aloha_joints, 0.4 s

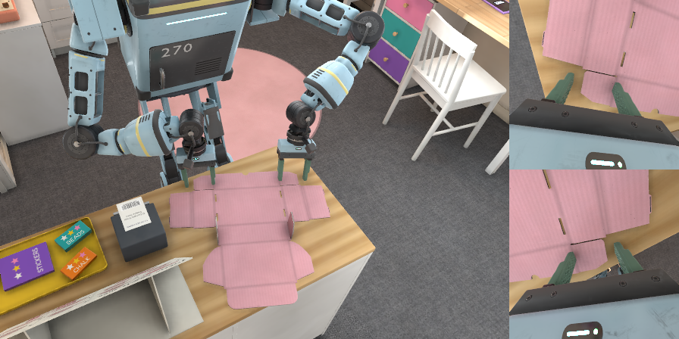R joints 47 25 -63 119 24 -102 87, 357 -88 17, 22 0 -97, -32 -95 -7, 71. L joints 104 45 -125 114 40 -44 77, 453 192 18, 37 -19 -91, -33 -94 6, 72. Torso joints 454. Base. Camera 1114 -348 1034, -55 33 -77, 44 90 7
[1.821, 0.783, -2.186, 1.986, 0.691, -0.762, 1.340, 0.65, 0.825, 0.437, -1.099, 2.079, 0.417, -1.773, 1.527, 0.65, 0.454, 0.000, 0.000, 0.000]

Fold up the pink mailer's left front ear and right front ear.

[1.827, 0.766, -2.168, 2.012, 0.710, -0.774, 1.341, 0.64, 0.840, 0.402, -1.096, 2.067, 0.420, -1.776, 1.525, 0.63, 0.454, 0.000, 0.000, 0.000]
